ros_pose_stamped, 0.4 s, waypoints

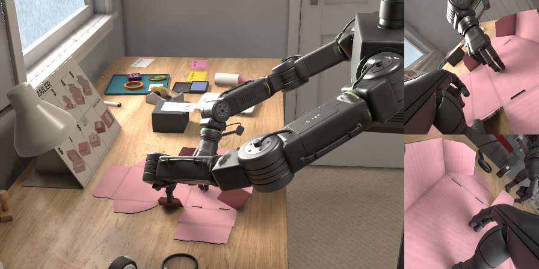R 500 -25 764, 1 0 -100, 17 99 1, 61, tips 12 2 105, 20 77 105, 5 76 105, -8 34 56, -18 33 50. L 569 125 806, 4 -25 -97, -14 96 -26, 26, tips 13 -12 91, 13 -66 92, 6 -37 62, -8 -34 56, -18 -33 50. Base. Camera 227 1391 1590, 18 -89 -43, -98 -19 -2
right_pose: {position: {x: 0.5000, y: -0.0246, z: 0.7644}, orientation: {x: 0.085, y: 0.996, z: 0.002, w: 0.004}}
right_gripper: {position: 0.0613}
right_thumb: {thumb_x: 0.0121, thumb_y: 0.0024, thumb_z: 0.1045}
right_index: {index_x: 0.0197, index_y: 0.0767, index_z: 0.1049}
right_middle: {middle_x: 0.0053, middle_y: 0.0758, middle_z: 0.1049}
right_ring: {ring_x: -0.0081, ring_y: 0.0340, ring_z: 0.0558}
right_little: {little_x: -0.0183, little_y: 0.0329, little_z: 0.0500}
left_pose: {position: {x: 0.5694, y: 0.1249, z: 0.8065}, orientation: {x: -0.070, y: 0.989, z: -0.128, w: 0.011}}
left_gripper: {position: 0.0262}
left_thumb: {thumb_x: 0.0132, thumb_y: -0.0125, thumb_z: 0.0906}
left_index: {index_x: 0.0131, index_y: -0.0657, index_z: 0.0918}
left_middle: {middle_x: 0.0056, middle_y: -0.0369, middle_z: 0.0621}
left_ring: {ring_x: -0.0083, ring_y: -0.0336, ring_z: 0.0555}
left_little: {little_x: -0.0181, little_y: -0.0329, little_z: 0.0498}
base: {forward: 0.0000, left: 0.0000, turn_left: 0.000}

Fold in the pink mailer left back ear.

right_pose: {position: {x: 0.4995, y: -0.0252, z: 0.7520}, orientation: {x: 0.087, y: 0.996, z: -0.003, w: -0.001}}
right_gripper: {position: 0.0628}
right_thumb: {thumb_x: 0.0160, thumb_y: 0.0063, thumb_z: 0.1052}
right_index: {index_x: 0.0194, index_y: 0.0772, index_z: 0.1051}
right_middle: {middle_x: 0.0033, middle_y: 0.0860, middle_z: 0.1067}
right_ring: {ring_x: -0.0081, ring_y: 0.0340, ring_z: 0.0559}
right_little: {little_x: -0.0181, little_y: 0.0329, little_z: 0.0500}
left_pose: {position: {x: 0.5698, y: 0.0832, z: 0.8087}, orientation: {x: -0.069, y: 0.989, z: -0.131, w: 0.009}}
left_gripper: {position: 0.0257}
left_thumb: {thumb_x: 0.0128, thumb_y: -0.0126, thumb_z: 0.0914}
left_index: {index_x: 0.0129, index_y: -0.0657, index_z: 0.0917}
left_middle: {middle_x: 0.0055, middle_y: -0.0371, middle_z: 0.0620}
left_ring: {ring_x: -0.0083, ring_y: -0.0337, ring_z: 0.0557}
left_little: {little_x: -0.0177, little_y: -0.0331, little_z: 0.0495}
